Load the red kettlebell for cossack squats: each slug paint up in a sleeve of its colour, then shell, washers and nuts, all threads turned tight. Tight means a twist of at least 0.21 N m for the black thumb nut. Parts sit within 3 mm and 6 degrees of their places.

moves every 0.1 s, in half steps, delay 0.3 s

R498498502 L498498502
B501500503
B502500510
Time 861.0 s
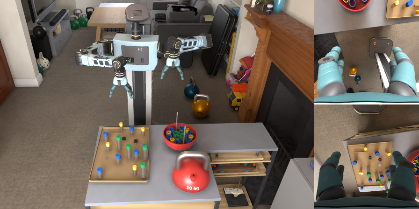C534 R450723607500600500600500492111t519434631i519566631m481566631r481434631e386678647 L531700627500600500400500508112t519566631i519434631m481434631r481566631e586660678

B504500520
B506500530
B508501540
B510501549
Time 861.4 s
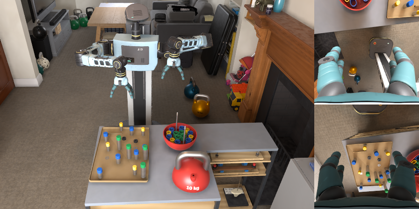C534 R452723606500600500600500494111t519434631i519566631m481566631r481434631e387678646 L532700628500600500400500506112t519566631i519434631m481434631r481566631e587660679

B511501557
B513501564
B514501571
R498500502 B515501576
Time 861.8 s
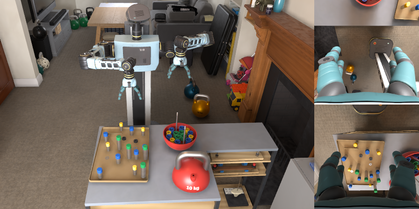C534 R470723601500600500600500508111t519434631i519566631m481566631r481434631e400678630 L546700634500600500400500492112t519566631i519434631m481434631r481566631e592660693

B515502580
B516502583
B517502584
B517502584
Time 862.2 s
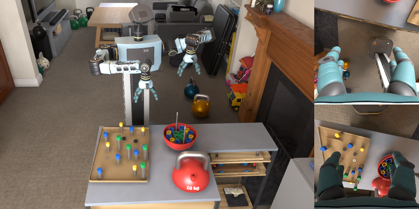C534 R493723598500600500596500527111t519434631i519566631m481566631r481434631e415678616 L561700644500600500404500473112t519566631i519434631m481434631r481566631e596660708

B517502583
B516501581
B515501577
B514501572
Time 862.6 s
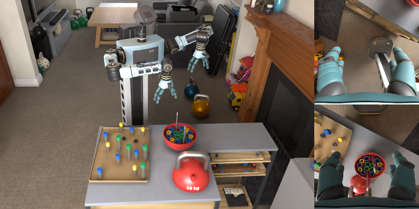C534 R527723601500600500585500552111t519434631i519566631m481566631r481434631e451678596 L580700664500600500414500448112t519566631i519434631m481434631r481566631e596660738

B513502566
B512501558
B510501550
B508500542
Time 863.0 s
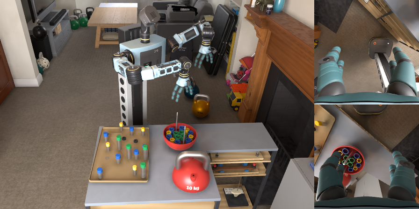C534 R552723610500600500573500569111t519434631i519566631m481566631r481434631e479678589 L591700683500600500427500431112t519566631i519434631m481434631r481566631e590660758

B506500533
B505500523
B503500512
hold
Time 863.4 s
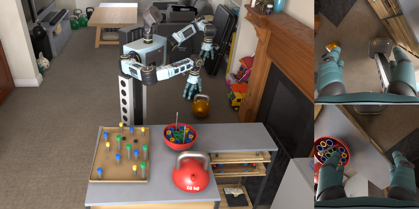C534 R566723617500600500563500577111t519434631i519566631m481566631r481434631e496678587 L595700695500600500437500423112t519566631i519434631m481434631r481566631e585660769

hold
hold
hold
hold
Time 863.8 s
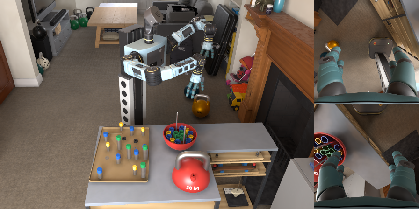C534 R568723619500600500562500579111t519434631i519566631m481566631r481434631e499678587 L596700697500600500438500421112t519566631i519434631m481434631r481566631e584660771

R474506491503500504500t500506500i500494500m500494500r500506500
R446514482505502507500t500512500i500488500m500488500r500512500
R408524469510504512500t500512500
R384532459513504514500t500511500i500489500m500489500r500511500
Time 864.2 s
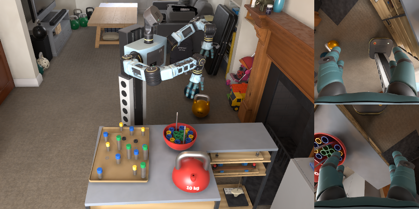C534 R568723618499600500562500579111t519435631i519565631m481565631r481435631e499679587 L596700697500600500438500421112t519566631i519434631m481434631r481566631e584660771

R371536453514506518500t500511500i500489500m500489500r500511500
R367538452516506519500t500511500i500489500m500489500r500511500
R365538453516506519500t500511500i500489500m500489500r500511500e388522466
R365540453516504519500t500511500i500489500m500489500r500510500e381518472
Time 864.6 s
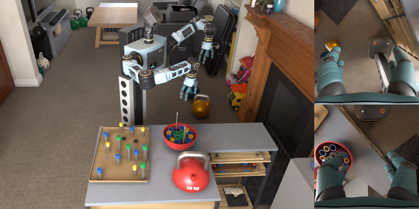C534 R554727614494600505563500578088t519448631i519553631m481553631r481447631e490681581 L596700697500600500438500421112t519566631i519434631m481434631r481566631e584660771

R363540453516504519500t500511500i500489500m500489500r500511500
R363540453516504519500t500511500i500489500m500489500r500511500
R363540453516506521500t500512500i500489500m500489500r500511500
R365540453516506521500t500505499i500488499m500488499r500512499
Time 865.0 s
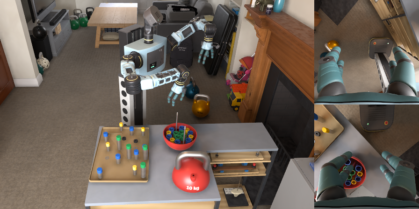C534 R533733606485598514565499576062t519462631i519540632m481540632r481459632e472686575 L596700697500600500438500421112t519566631i519434631m481434631r481566631e584660771

R365540453516506521500t500505499i500495499m500495499r500506499
R365540453516504519500t500503500i500495500m500495500r500506500
R365540453516504519500t500507499i500492498m500492498r500508498
R369540456516504517500t500501500i500497500m500497500r500502500
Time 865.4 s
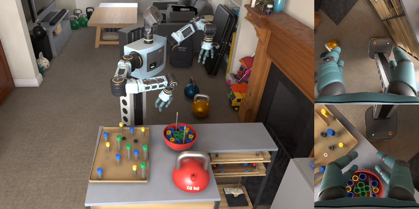C534 R509740598475594524568499573037t519473631i519527631m481527631r481473631e447689575 L596700697500600500438500421112t519566631i519434631m481434631r481566631e584660771

R393542463513504514500t500507498i500489497m500489497r500511497
R422544474508502511500t500498501i500502501m500502501r500498501
R454532484503502507500
R478518492t500496501
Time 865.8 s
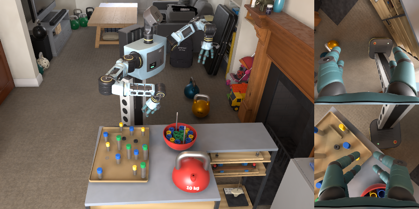C534 R491746592468589532570499572028t519478631i519522630m481522630r481478630e434689578 L595700697500600500438500421112t519566631i519434631m481434631r481566631e584660771

hold
Ri500501500m500501500r500499500
R498500502
hold
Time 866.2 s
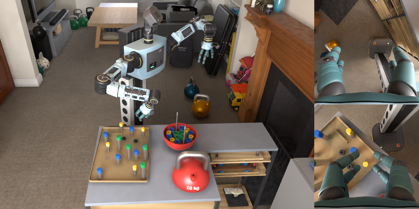C534 R483751589465587535570500571031t519476631i519523631m481523631r481477631e428689581 L596700697500600500438500421112t519566631i519434631m481434631r481566631e584660771

hold
hold
R498498502
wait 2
R498520502
R498542502
R496564501
R496574499
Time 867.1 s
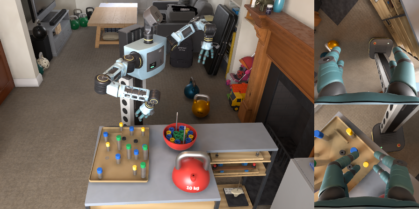C534 R483751589465587535570500571031t519476631i519524631m481524631r481476631e428689581 L596700697500600500438500421112t519566631i519434631m481434631r481566631e584660771

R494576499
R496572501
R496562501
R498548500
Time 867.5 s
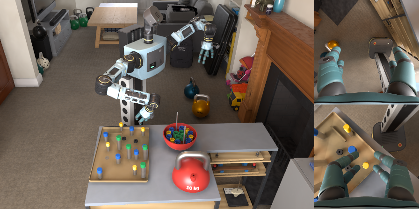C534 R483759589464587535570500571031t519476631i519524631m481524631r481476631e429691580 L596700697500600500438500421112t519566631i519434631m481434631r481566631e584660771

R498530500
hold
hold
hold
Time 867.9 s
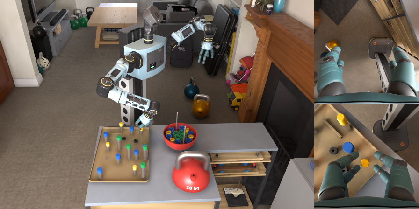C534 R482771589464587535570500571031t519476631i519524631m481524631r481476631e432694579 L596700697500600500438500421112t519566631i519434631m481434631r481566631e584660771

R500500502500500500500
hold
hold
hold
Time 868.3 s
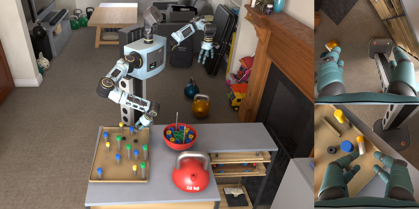C534 R482772589465587535570500571031t519476631i519524631m481524631r481476631e432694580 L595700697500600500438500421112t519566631i519434631m481434631r481566631e584660771

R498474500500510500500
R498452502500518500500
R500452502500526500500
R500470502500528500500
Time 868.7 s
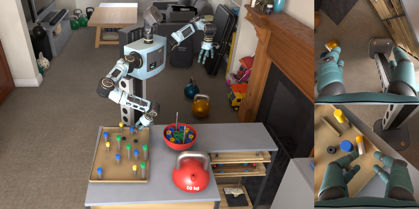C534 R482772589464587535570500571031t519476631i519524631m481524631r481476631e432694579 L596700697500600500438500421112t519566631i519434631m481434631r481566631e584660771

R500490502500522500500
hold
hold
hold
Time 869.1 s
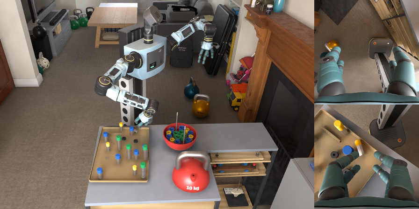C534 R482766589469587539579500561031t519476631i519524631m481524631r481476631e429692581 L595700697500600500438500421112t519566631i519434631m481434631r481566631e584660771

hold
R494484503500508500500t500488500i500512500m500512500r500488500
R491472506502520500500t500481500i500519500m500519500r500481500
R484468511502540500500
R477476517502560502500
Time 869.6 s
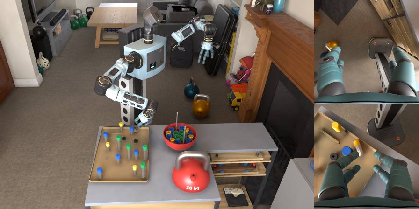C534 R483766589471587541582500558032t519476631i519524631m481524631r481476631e428691581 L596700697500600500438500421112t519566631i519434631m481434631r481566631e584660771

R473484519504574501500
R471488520504582501500e429474552 Le502500498
R469490520504584501500e426476561
R469494520504584499500
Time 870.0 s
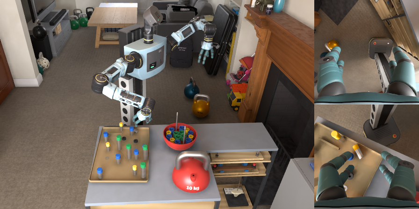C534 R480761591481586547593500538067t519458631i519542631m481542631r481458631e420688586 L596700697500600500438500421112t519566631i519434631m481434631r481566631e584660771

R469500520504584499500
R471506518504584499500
R470522516504580499500
R474540513504572497500
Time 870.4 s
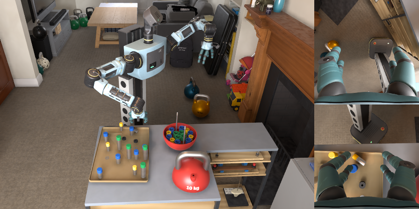C534 R476760594504585552600500492069t519457631i519543631m481543631r481457631e408684596 L595700697500600500438500421112t519566631i519434631m481434631r481566631e584660771

R480554510502552498500
R487558507
R493544503500512500500
hold
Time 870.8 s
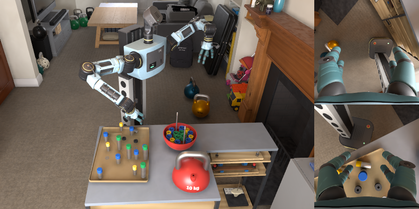C534 R473763596524584548589500455069t519457631i519543631m481543631r481457631e402680604 L595700697500600500438500421112t519566631i519434631m481434631r481566631e584660771

hold
hold
hold
hold
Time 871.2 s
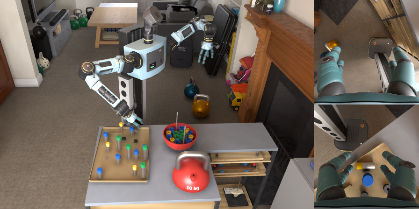C534 R471771597531584545583500444069t519457631i519543631m481543631r481457631e402680605 L596700697500600500438500421112t519566631i519434631m481434631r481566631e584660771

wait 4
R498516500
R498532500500498500500
R498542500e512518479
R498540500
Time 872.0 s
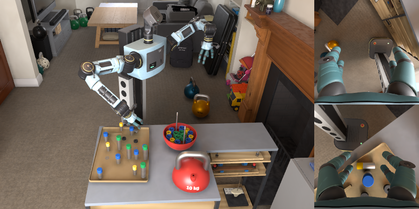C534 R471771597531584545583500444069t519457631i519543631m481543631r481457631e402680604 L596700697500600500438500421112t519566631i519434631m481434631r481566631e584660771

R498536500
R498532500
R498522502
hold
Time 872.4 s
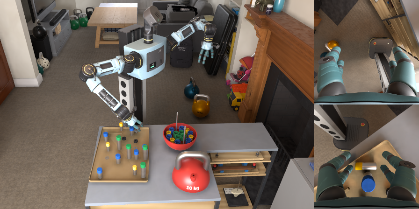C534 R471778597530584546583500445069t519457631i519543631m481543631r481457631e404683601 L596700697500600500438500421112t519566631i519434631m481434631r481566631e584660771

hold
hold
hold
Rm500492500r500508500
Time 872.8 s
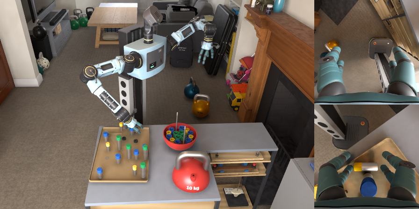C534 R471781597530584545583500445069t519457631i519543631m481543631r481457631e405683599 L595700697500600500438500421112t519566631i519434631m481434631r481566631e584660771

hold
hold
Rm500496500r500506500
Rm500496500r500508500
Rm500493500r500510499
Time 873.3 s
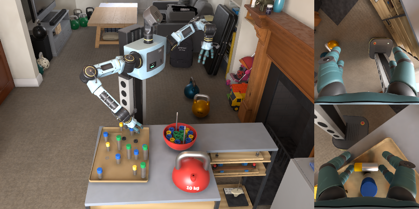C534 R471781597530584545583500444069t519457631i519543631m481537631r481463631e405683599 L596700697500600500438500421112t519566631i519434631m481434631r481566631e584660771

Rm500491499r500512498
Rm500488499r500512498
Rm500486498r500513498
Rm500484498
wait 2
R500484500
R500470500
R498458500
R498456502
R498466502
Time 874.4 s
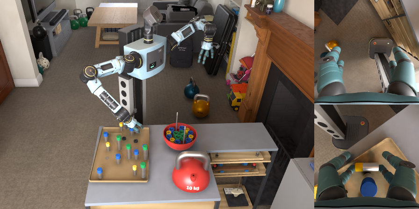C534 R471780596530584545583500444069t519457631i519543631m481536631r481465631e404683600 L596700697500600500438500421112t519566631i519434631m481434631r481566631e584660771

hold
hold
hold
hold
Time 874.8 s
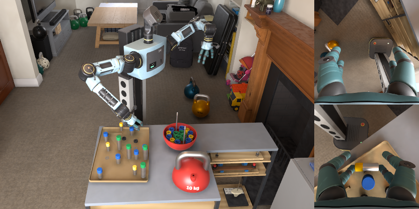C534 R471774596530584545583500444069t519457631i519543631m481536631r481465631e403681603 L595700697500600500438500421112t519566631i519434631m481434631r481566631e584660771

R498474502
R502448500500502500500
R512424486500510500500
R525418469500524500500
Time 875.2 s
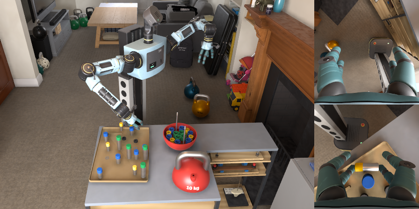C534 R471774596530584545583500445069t519457631i519543631m481536631r481465631e402681603 L596700697500600500438500421112t519566631i519434631m481434631r481566631e584660771

R542434443500542500500e492504512
R558460422500558500500
R566494410500564498500
R564524410500564498500
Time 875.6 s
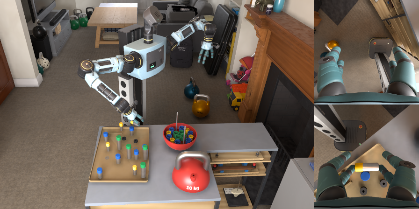C534 R473763593533584543579500439069t519457631i519543631m481536631r481465631e400679607 L595700697500600500438500421112t519566631i519434631m481434631r481566631e584660771

R552552429500552498500
R535572451500538498500
R519578474
R508574488498510500500
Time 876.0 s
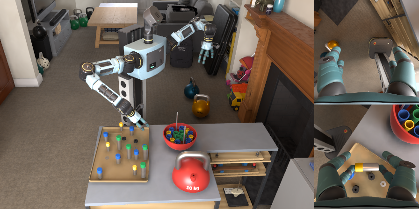C534 R485763578547584529551501414069t519457631i519543631m481536631r481465631e404682602 L596700697500600500438500421112t519566631i519434631m481434631r481566631e584660771

R500552498
R498528500
hold
hold
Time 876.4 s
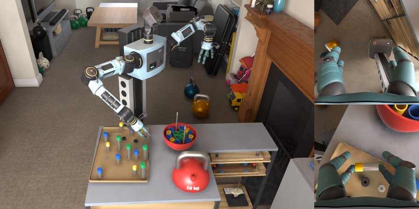C534 R488774574549584524543501410069t519457631i519543631m481536631r481465631e407684597 L595700697500600500438500421112t519566631i519434631m481434631r481566631e584660771

hold
R498504502
R500510502
R500516502
R500518500
